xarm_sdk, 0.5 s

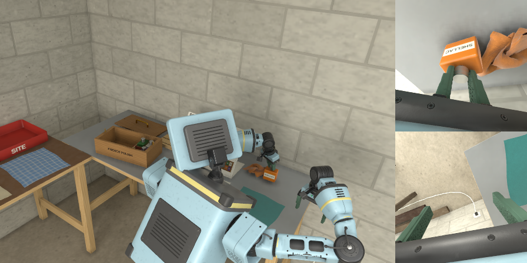R 411 -329 193, 0 0 -100, 1 100 0, 110. L 712 45 101, 33 -10 -94, 31 95 1, 26. Base. Camera -715 -671 1137, 64 60 -48, 70 -71 6
right.set_servo_cartesian([410.9, -329.2, 192.7, -179.8, 0.2, 179.6])
right.set_gripper_position(850)
left.set_servo_cartesian([711.8, 45.2, 100.7, 179.5, 19.9, 161.9])
left.set_gripper_position(200)
base.move(0.0, 0.0, 0.0)

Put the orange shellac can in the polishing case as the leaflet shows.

right.set_servo_cartesian([410.7, -329.3, 192.7, -179.8, 0.2, 179.6])
left.set_servo_cartesian([669.2, 53.5, 138.5, 179.5, 20.0, 162.0])
left.set_gripper_position(2)
base.move(0.0, 0.1, 0.0)
